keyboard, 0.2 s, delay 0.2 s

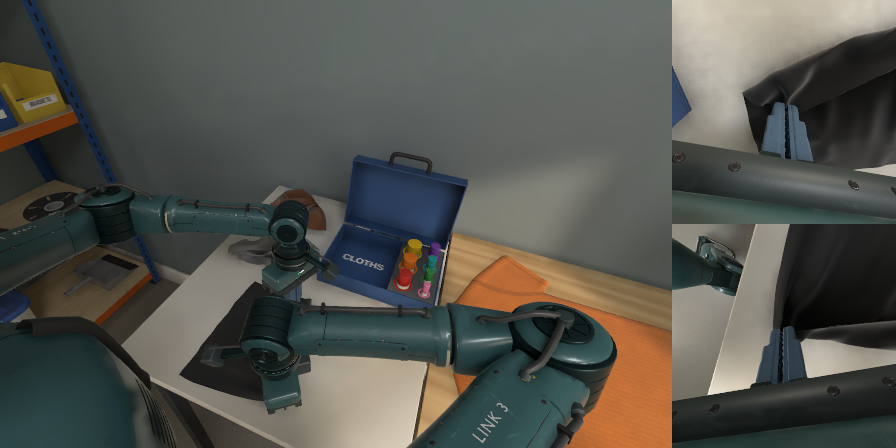R -61 556 242, 0 99 11, -27 -10 96, 2. L -62 571 419, 0 100 -8, -65 -6 -76, 2. Base. Camera 605, 3 64 77, 100 -5 0

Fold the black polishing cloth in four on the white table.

R> a4 r2 w1 i2 q7 z2 L> r6 w1 k2 e2
